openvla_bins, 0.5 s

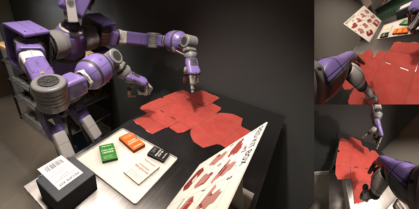R -78 -34 938, 3 86 51, 98 -11 14, 22, tips 16 21 106, 17 72 107, 6 44 74, -10 40 66. L 158 -92 1017, -5 86 50, -22 -50 84, 72, tips 15 12 123, 15 -106 124, 6 -43 74, -10 -40 66. Base. Camera 558, 5 -86 -50

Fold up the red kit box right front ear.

128 128 128 128 128 128 58 128 128 128 128 128 128 128 128 128 128 128 128 128 128 128 128 128 128 190 128 128 128 128 128 128 128 128 128 128 128 128 139 154 138
